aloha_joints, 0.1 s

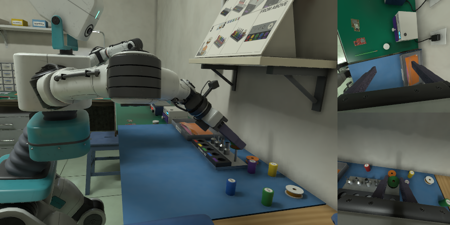R joints 110 64 -115 118 -135 61 79, 589 -317 81, 76 -11 -64, -14 -99 0, 41. L joints 121 56 -96 116 97 -87 -37, 465 222 169, 37 -5 -93, 92 -13 37, 128. Torso joints 209. Base. Camera 111 -880 326, 37 91 -21, 93 -37 4
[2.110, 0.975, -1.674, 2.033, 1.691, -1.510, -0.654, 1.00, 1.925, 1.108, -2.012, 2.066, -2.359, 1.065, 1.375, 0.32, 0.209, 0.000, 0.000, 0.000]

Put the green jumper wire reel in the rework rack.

[2.113, 0.973, -1.672, 2.030, 1.694, -1.513, -0.655, 1.00, 1.921, 1.100, -2.051, 2.065, -2.397, 1.044, 1.414, 0.27, 0.208, 0.000, 0.000, 0.000]
